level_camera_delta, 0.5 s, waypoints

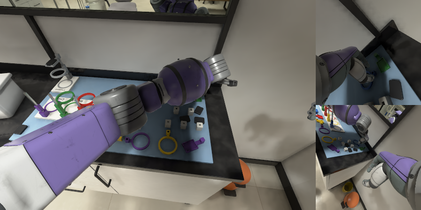R 403 293 200, 0 100 0, -45 0 89, 17, tips 15 24 124, 15 69 125, 7 44 74, -10 40 66. L 143 443 461, -21 98 1, -4 0 -100, 16, tips 15 -25 124, 15 -68 126, 7 -44 74, -10 -40 66. Base. Head 6 49. Camera 497, 0 75 66, 100 0 0

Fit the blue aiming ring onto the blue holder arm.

R500500500t500500500i500500500m500500500r500500500 L496521500500501500496t500497500i500505499m499500500r500500500 B500500500 E500499
